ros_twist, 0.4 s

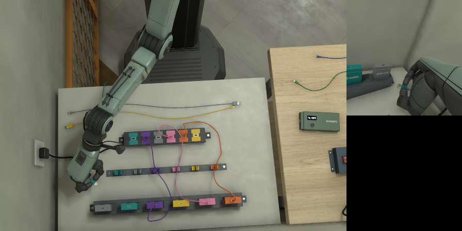R 669 -329 922, 38 7 -92, 66 -72 22, 2, tips 23 40 128, 25 69 131, 8 54 77, -13 52 68. Base. Camera 718 -54 2269, -20 1 -98, 5 100 0

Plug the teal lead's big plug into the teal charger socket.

twist: {linear: {x: -0.029, y: 0.065, z: 0.059}, angular: {x: -0.55, y: -0.08, z: 0.80}}
gripper: {position: 0.000}
thumb: {thumb_x: 0.001, thumb_y: 0.006, thumb_z: -0.004}
index: {index_x: 0.003, index_y: -0.009, index_z: -0.005}
middle: {middle_x: 0.000, middle_y: 0.000, middle_z: -0.003}
ring: {ring_x: 0.000, ring_y: 0.000, ring_z: 0.000}
cmd_vel: {linear: {x: 0.000, y: 0.000}, angular: {z: 0.000}}
